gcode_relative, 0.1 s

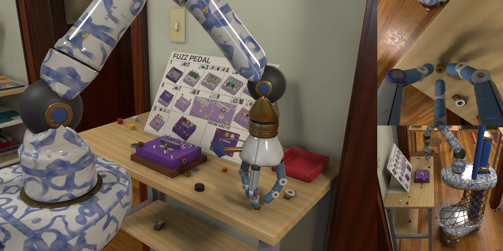R 341 -301 29, 0 0 -100, 98 20 0, 24, tips 0 -20 146, 17 10 147, -17 10 146. Base. Camera -272 -591 432, 74 58 -34, 62 -78 0

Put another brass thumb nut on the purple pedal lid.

G91 G1 X-0.3 Y0.2 Z-2.9 A0.0 B0.0 C0.0 S24.4
